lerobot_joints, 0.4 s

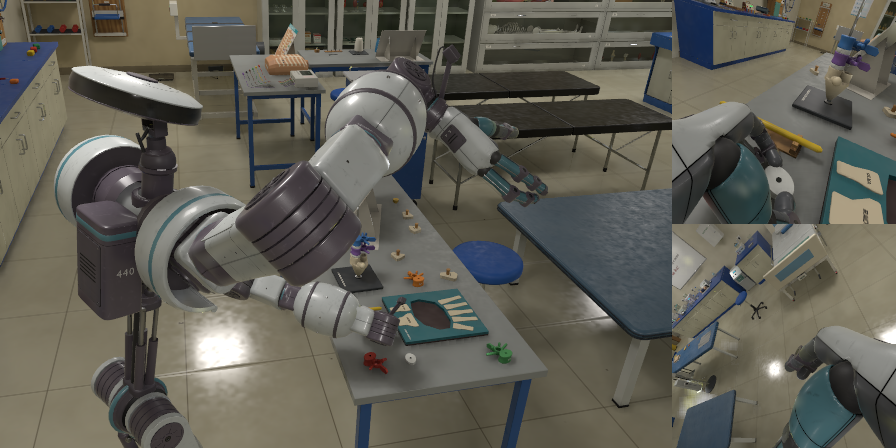R joints 39 126 -2 128 -103 94 7, 427 -595 817, 85 -39 -35, -51 -74 -43, 119, tips 21 -14 152, 30 130 154, 6 130 155. L joints 48 -2 -72 64 -12 -106 172, 702 -70 19, 69 10 -71, 15 -99 1, 19, tips 24 -31 133, 25 -85 135, 9 -56 78. Torso joints 562. Base. Camera -526 -1087 1210, 63 63 -46, 72 -69 3
{"right_j1.pos": 39.2, "right_j2.pos": 126.0, "right_j3.pos": -2.4, "right_j4.pos": 128.0, "right_j5.pos": -103.4, "right_j6.pos": 94.1, "right_j7.pos": 6.9, "right_grip.pos": 100, "right_thumb_x.pos": 21.3, "right_thumb_y.pos": -13.6, "right_thumb_z.pos": 151.9, "right_index_x.pos": 30.0, "right_index_y.pos": 129.6, "right_index_z.pos": 153.6, "right_middle_x.pos": 5.7, "right_middle_y.pos": 130.2, "right_middle_z.pos": 154.5, "left_j1.pos": 48.4, "left_j2.pos": -1.9, "left_j3.pos": -72.3, "left_j4.pos": 63.9, "left_j5.pos": -12.0, "left_j6.pos": -106.4, "left_j7.pos": 171.7, "left_grip.pos": 16, "left_thumb_x.pos": 24.1, "left_thumb_y.pos": -30.6, "left_thumb_z.pos": 133.2, "left_index_x.pos": 25.4, "left_index_y.pos": -84.7, "left_index_z.pos": 135.0, "left_middle_x.pos": 8.6, "left_middle_y.pos": -56.2, "left_middle_z.pos": 78.4, "t1.pos": 561.7, "forward.pos": 0.0, "left.pos": 0.0, "turn_left.pos": 0.0}

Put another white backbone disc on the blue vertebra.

{"right_j1.pos": 38.9, "right_j2.pos": 126.1, "right_j3.pos": -2.2, "right_j4.pos": 128.0, "right_j5.pos": -103.3, "right_j6.pos": 94.2, "right_j7.pos": 7.1, "right_grip.pos": 100, "right_thumb_x.pos": 21.2, "right_thumb_y.pos": -13.5, "right_thumb_z.pos": 151.9, "right_index_x.pos": 30.0, "right_index_y.pos": 129.5, "right_index_z.pos": 153.6, "right_middle_x.pos": 5.7, "right_middle_y.pos": 130.2, "right_middle_z.pos": 154.5, "left_j1.pos": 46.3, "left_j2.pos": 5.6, "left_j3.pos": -63.6, "left_j4.pos": 82.0, "left_j5.pos": -16.3, "left_j6.pos": -108.0, "left_j7.pos": 156.0, "left_grip.pos": 4, "left_thumb_x.pos": 24.2, "left_thumb_y.pos": -36.7, "left_thumb_z.pos": 130.9, "left_index_x.pos": 26.4, "left_index_y.pos": -77.6, "left_index_z.pos": 132.8, "left_middle_x.pos": 8.6, "left_middle_y.pos": -56.4, "left_middle_z.pos": 78.4, "t1.pos": 561.7, "forward.pos": -0.1, "left.pos": 0.1, "turn_left.pos": 0.0}
